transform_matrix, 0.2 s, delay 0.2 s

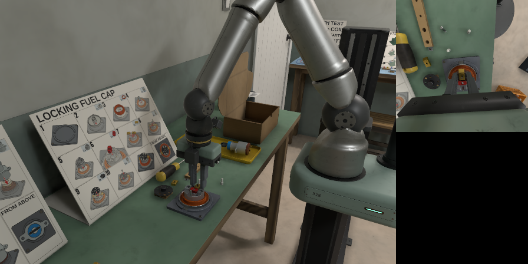R 280 -314 857, 0 0 -100, 1 100 0, 20. Base. Camera 915 37 1327, -80 -44 -40, -49 87 1
matrix: -1.000 0.012 0.000 0.280 0.012 1.000 -0.001 -0.314 0.000 -0.001 -1.000 0.857; gripper: 0.020
base: 0.000 0.000 0.000

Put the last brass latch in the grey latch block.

matrix: -0.998 -0.059 0.000 0.270 -0.059 0.998 -0.002 -0.347 0.001 -0.002 -1.000 0.877
